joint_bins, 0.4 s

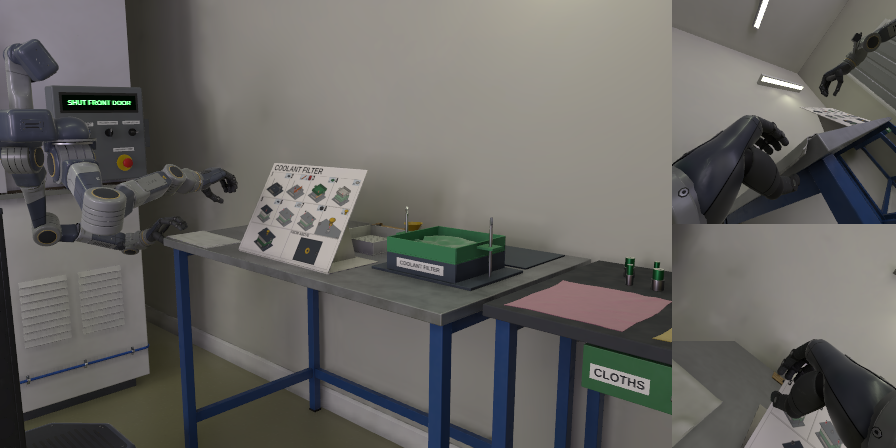R joints 94 72 -94 123 28 -20 44, 509 -261 1038, 69 18 -71, 68 18 71, 25, tips 15 26 124, 21 67 125, 4 67 125, -13 67 122, -27 69 109. L joints 48 32 -67 52 -28 73 60, 541 97 857, 41 -87 -29, -12 26 -96, 46, tips 15 -16 124, 21 -77 125, 4 -77 125, -13 -78 122, -27 -80 110. Torso joints 537. Base. Camera -513 -1880 1270, 67 72 -17, 73 -68 -1

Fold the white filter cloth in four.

128 128 128 128 128 128 128 67 128 128 128 128 128 128 128 128 128 128 128 128 128 128 128 123 128 129 128 130 125 127 123 128 128 128 128 128 128 128 128 128 128 128 128 128 128 128 128 128 128 128
